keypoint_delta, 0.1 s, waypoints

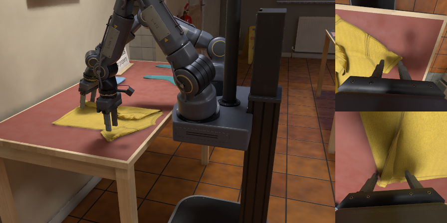R -397 536 1416, -24 97 8, -34 0 -94, 78. L -227 511 1098, 0 100 0, -34 0 -94, 39. Base. Camera 1364, -1 38 92, 100 2 0

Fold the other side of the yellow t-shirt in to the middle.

R496500484500500500500500499 L501500500498499501498499501 B500500500
